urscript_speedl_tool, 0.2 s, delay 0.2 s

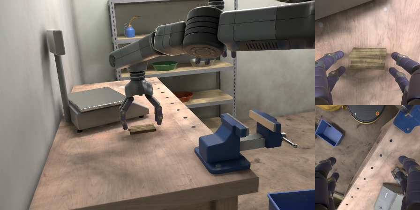R 222 169 1146, 0 100 0, -73 0 -69, 151, tips 22 -87 176, 22 87 176, -22 87 176, -22 -87 176. L -92 410 1112, 0 100 0, 98 0 20, 118, tips 22 68 176, 22 -68 176, -22 -68 176, -22 68 176. Camera 447, -2 29 96, 100 6 0

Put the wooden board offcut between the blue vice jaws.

speedl(in_tool([0.000, 0.000, 0.000, 0.00, 0.00, 0.00]), a=5) # right
rq_move(0) # right
set_thumb([0.000, 0.000, 0.000]) # right
set_index([0.000, 0.000, 0.000]) # right
set_middle([0.000, 0.000, 0.000]) # right
set_ring([0.000, 0.000, 0.000]) # right
speedl(in_tool([0.001, -0.001, 0.030, 0.00, 0.00, 0.00]), a=5) # left
rq_move(75) # left
set_thumb([0.000, -0.018, 0.000]) # left
set_index([0.000, 0.011, 0.000]) # left
set_middle([0.000, 0.011, 0.000]) # left
set_ring([0.000, -0.011, 0.000]) # left
